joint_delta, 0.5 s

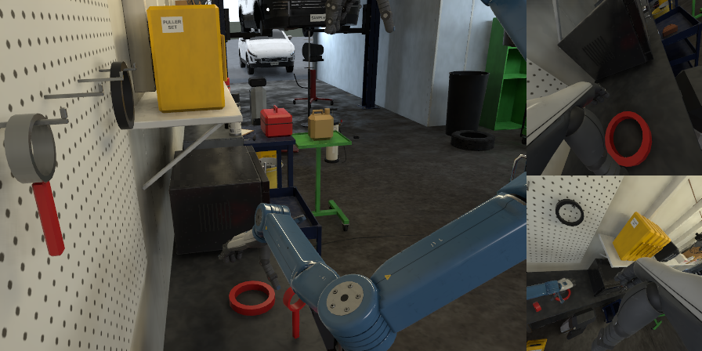R joints 141 18 -90 89 -77 94 -108, 600 59 834, 0 0 -100, 100 0 0, 136, tips 21 -15 175, 30 148 177, 6 149 178, -18 150 173, -40 147 146. L joints 48 41 -57 89 44 -58 27, 835 240 103, -1 0 -100, -96 27 1, 136, tips 20 39 161, 30 -172 161, 6 -172 162, -18 -173 156, -40 -167 130. Torso joints 795. Camera 135 1117 851, 56 -75 -35, -81 -59 -3

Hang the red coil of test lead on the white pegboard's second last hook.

R500500500499500500500500 L484495499488484523503499t502500500i500500499r500500500l499498498
